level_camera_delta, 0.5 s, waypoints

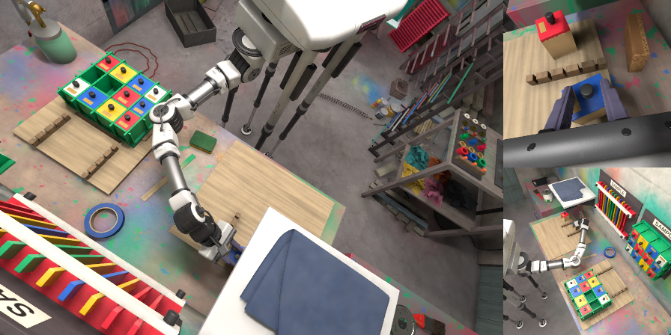R 125 773 1, 67 62 -42, -53 -1 -85, 36. Base. Camera 1753, 21 91 36, 97 -22 0

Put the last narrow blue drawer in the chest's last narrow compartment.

R500495500500500500464 B500500500
